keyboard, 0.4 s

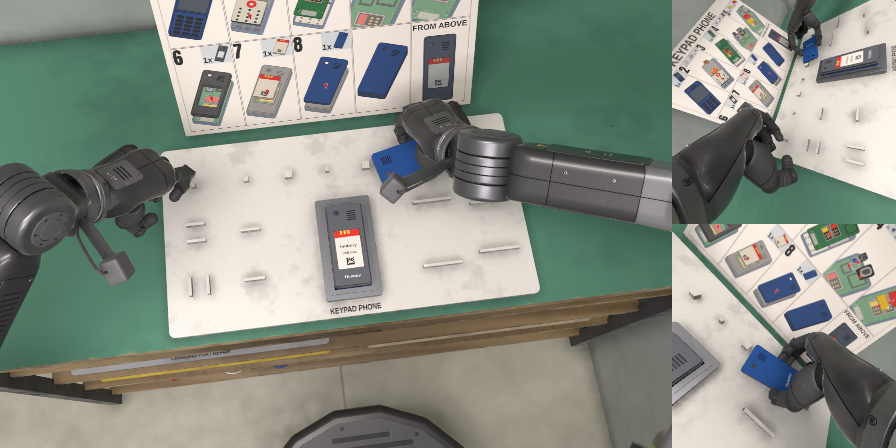R 110 868 377, 0 100 2, -35 -2 93, 46, tips 15 16 124, 24 77 126, 7 77 125, -10 40 60, -21 40 54. L -224 808 275, 0 100 -1, -67 -1 -74, 13, tips 18 -27 107, 17 -67 108, 7 -43 74, -10 -40 66, -21 -39 59. Base. Camera 892, 0 95 30, 100 1 0

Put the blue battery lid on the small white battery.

R> a4 r17 s5 e4 x14 ring 0 0 -1 little 0 1 -2
